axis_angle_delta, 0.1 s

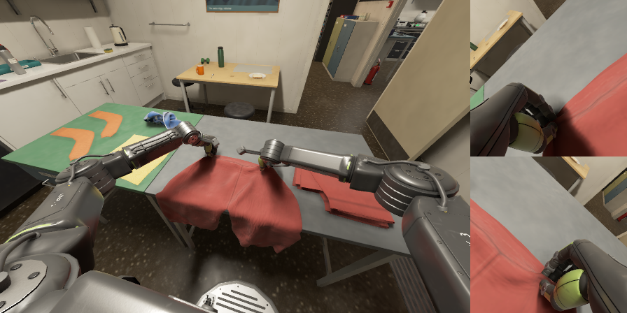R 581 28 816, 1 1 -100, 100 9 1, 3, tips 17 42 121, 21 59 124, 4 61 124, -13 59 122, -28 61 109. L 605 273 815, 2 -1 -100, -99 15 -2, 0, tips 17 -44 121, 21 -58 124, 4 -59 123, -12 -58 122, -27 -59 109. Base. Head 15 44. Camera 101 23 1332, 70 19 -69, 26 -97 0

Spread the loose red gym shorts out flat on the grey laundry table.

right position: -0.1 -0.1 -0.5; rotation: -0.39 0.89 -0.22 0.4; gripper: 0.0; thumb: 0.0 0.8 -0.3; index: 0.0 -0.6 -0.2; middle: 0.0 -0.4 -0.1; ring: 0.0 -0.3 -0.1; little: 0.0 -0.2 0.0
left position: -0.1 0.1 -0.5; rotation: 0.37 0.93 0.06 0.5; gripper: 0.0; thumb: -0.1 0.0 0.1; index: 0.0 0.3 -0.1; middle: 0.0 0.0 0.1; ring: 0.0 0.2 0.0; little: 0.0 0.1 0.0
